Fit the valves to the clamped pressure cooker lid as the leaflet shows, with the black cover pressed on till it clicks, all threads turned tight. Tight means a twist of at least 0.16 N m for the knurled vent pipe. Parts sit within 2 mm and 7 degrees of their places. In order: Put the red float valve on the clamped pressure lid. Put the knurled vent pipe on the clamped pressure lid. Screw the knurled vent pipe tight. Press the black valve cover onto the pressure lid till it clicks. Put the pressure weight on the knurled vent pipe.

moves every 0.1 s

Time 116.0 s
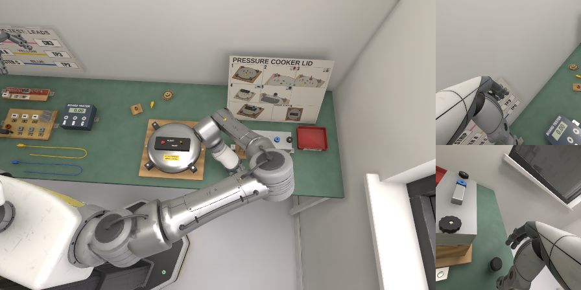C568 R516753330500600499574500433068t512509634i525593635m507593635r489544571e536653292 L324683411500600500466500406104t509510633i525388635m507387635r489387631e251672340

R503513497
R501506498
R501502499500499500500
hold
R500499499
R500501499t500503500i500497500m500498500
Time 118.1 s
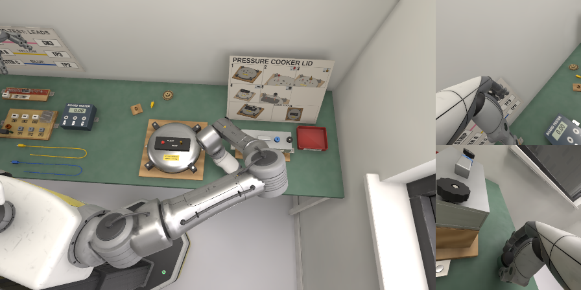C568 R517767330500600499575500433030t514525634i525571635m507571635r489544571e534662296 L324683411500600500466500406104t509510633i525388635m507387635r489387631e251672340

Rt501505500i500495500m500495500
Rt501506500i500499500m500495500
Rt501507499i500497499m500497499
Rt501516496i499493498m500494497r500500497
Rt502521494i499490497m500491496
Rt501517495i499491497m500492496r500500497
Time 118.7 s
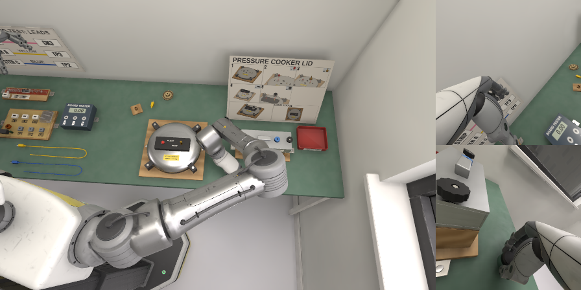C568 R517767330500600499575500433024t515528634i526568636m507568636r489544569e534662296 L324683411500600500466500406104t509510633i525388635m507387635r489387631e251672340

Rt501518495i498489497m499490496r500500497
R500496499t501519495r500500497
R500486499t502520495r500500497
R500474499t502520495m500490496r500501497
R500463499501498500500t502521494r500501497
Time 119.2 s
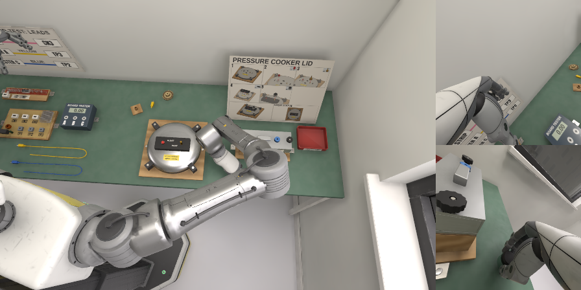C568 R517762330500600500575500433023t515528634i526568636m506568635r489544565e535658294 L324683411500600500466500406104t509510633i525388635m507387635r489387631e251672340

R497456500500496500500t502522493i498488496m500489495r500501497
R489451505500494500500t502525492i498487495m500488495r500501497
R478453511500492500500t502525492
R464465517499490500500t502525493m500487495r500501499
R452479523499489500500t502525492i498487496r500501499
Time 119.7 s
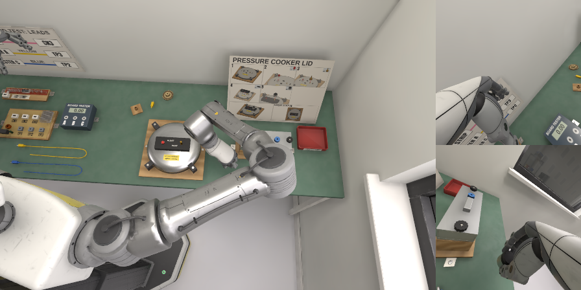C568 R508740334500600500582500443023t515529634i526567635m507568635r489546561e534646295 L324682411500600500466500406104t509510633i525388635m507387635r489387631e251672340

R447491526500489500500t502525492e474505549
R445497527500490500500t502525492e472507550
R445499526500490500500t502525492e466506551
R448500524500491501500t502525492e461497549
R454502521500492501500t502525492e462498542
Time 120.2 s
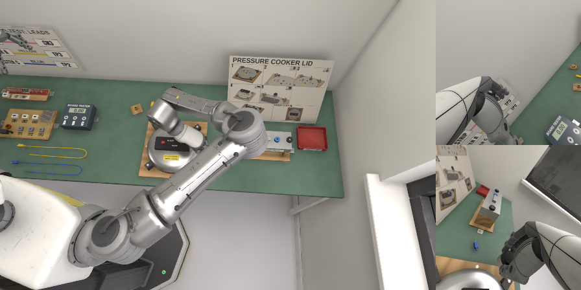C568 R480738348500600500591499459022t515529634i526567635m507568636r489546560e518648321 L324683411500600500466500406104t509510633i525388635m507387635r489387631e251672340

R461502519500493500500t502525492
R469506515501495501500t502525492
R477508511501497501500t502525492
R486509506t502525492
R493507502t502525492
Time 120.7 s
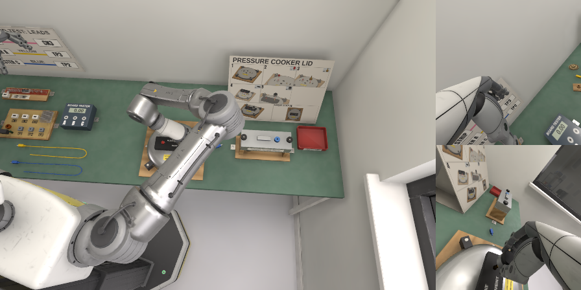C568 R465741356500600500594499467022t515529634i526567635m507568636r489546560e506651333 L324683411500600500466500406104t509510633i525388635m507387635r489387631e251672340

R497504500t502525492
Rt502525492
Rt502525492
Rt502525492
Rt502525492
R501501499t502525492
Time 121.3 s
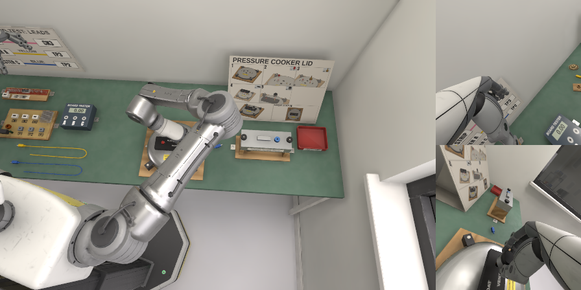C568 R464743356500600500594500467022t515529634i526567635m507568636r489546560e505652333 L324683411500600500466500406104t509510633i525388635m507387635r489387631e251672340

R501503499t502525492
R501505499t502525492
R500505498t502525492
R500504498t502525492
R500504499t502525492m499487494
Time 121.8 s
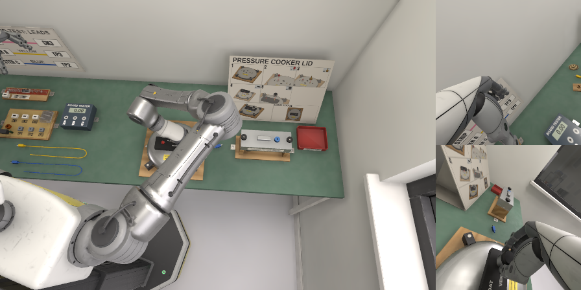C568 R464745356500600500594500466022t515529634i527567635m507568636r489546560e505654334 L324683411500600500466500406104t509510633i525388635m507387635r489387631e251672340

R500505499t502525492
R500505499t502524492
R500505499t502524492
R500505498t502524492
R500504498t502524492i497486495
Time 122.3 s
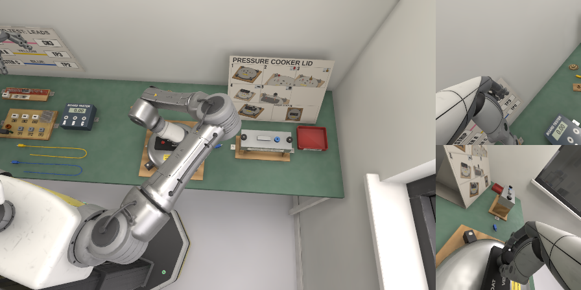C568 R464748356500600500594500466022t515529634i527567636m506568636r489546560e504656334 L324683411500600500466500406104t509510633i525388635m507387635r489387631e251672340

R500504499t502524492
Rt502524492
Rt502524492
Rt502524493
Rt502524493
Rt501516496i498491498m500491497
Rt500504499i500498499m500498499
R500499498t500499500i500501500m500501500
hold
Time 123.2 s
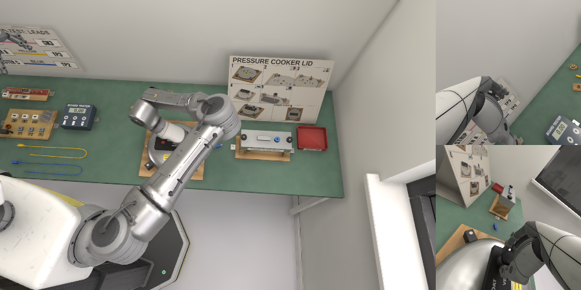C568 R464749356500600500594500467025t515528634i527569636m506569636r489546560e504657334 L324683411500600500466500406104t509510633i525388635m507387635r489387631e251672340

R500496499t500499500i499500500
R500489499i500501500m500501500
R501481498t500497500i500503500m500503500
R501472497t499494499i500509499m500509499r500498504
R500465495t499491499i499512499m500512499r500497507e500467498
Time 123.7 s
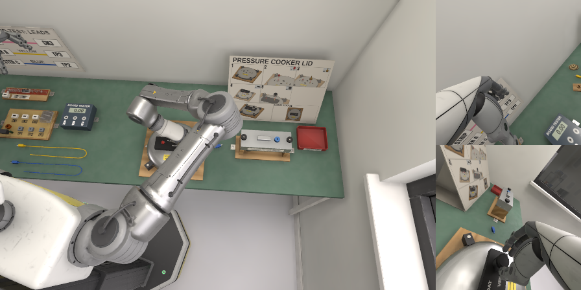C568 R464742356500600500594500467032t514524634i527573636m506573636r489546561e505652333 L324683411500600500466500406104t509510633i525388635m507387635r489387631e251672340

R499463489t498490500i499512500m500512500r500498509e497461498
R499464482t498490500i499511500m500511500
R499469477t498490500i500510500m500510500r500500504e503472492
R500475477t499492500i500509500m500509500r500500502e498471494
R500482480r500500502e499478495
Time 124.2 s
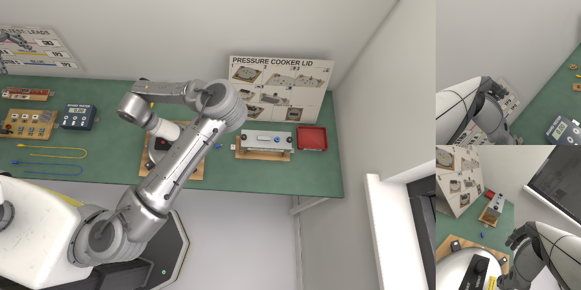C568 R463725348500600501594500467065t512509634i526591635m506591635r489544570e506634330 L324683411500600500466500406104t509510633i525388635m507387635r489387631e251672340

R500487485t500499500e500488496
R500493491
hold
hold
hold
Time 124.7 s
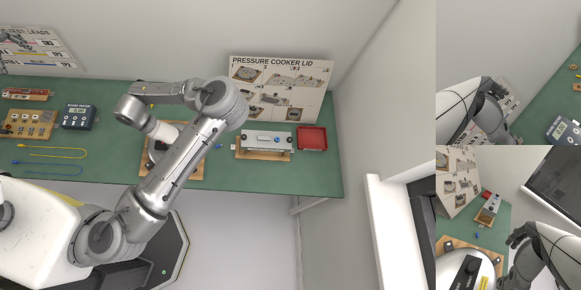C568 R463722344500600500594500467069t512508634i526593635m506593635r489544571e506630329 L324683411500600500466500406104t509510633i525388635m507387635r489387631e251672340

hold
hold
hold
hold
hold
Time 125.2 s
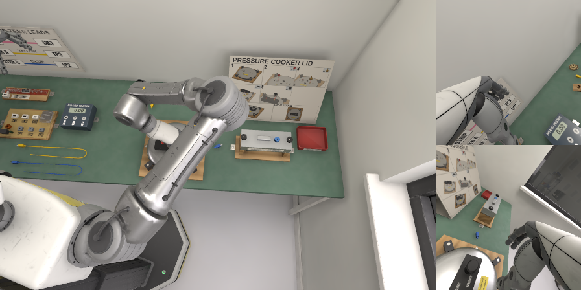C568 R463722344500600500594500467069t512508634i526593635m506593635r489544571e506630329 L324683411500600500466500406104t509510633i525388635m507387635r489387631e251672340

hold
hold
hold
hold
hold
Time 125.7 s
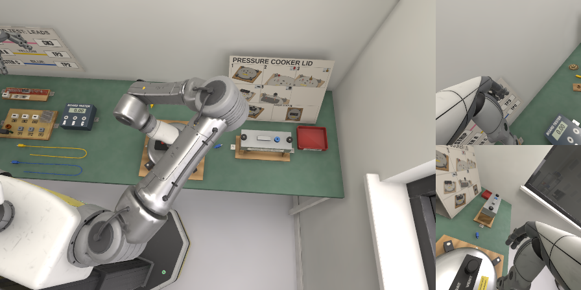C568 R463722344500600500594500467069t512508634i526593635m506593635r489544571e506630329 L324683411500600500466500406104t509510633i525388635m507387635r489387631e251672340

done
